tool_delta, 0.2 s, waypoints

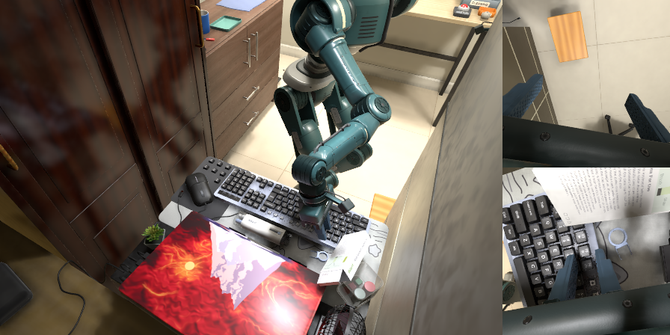R 190 705 444, 30 94 -16, -49 1 -87, 25. L 818 565 992, 0 100 0, 74 0 67, 110. Base. Camera 753, 0 72 69, 100 0 0

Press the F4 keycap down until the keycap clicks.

R501500496500500499505
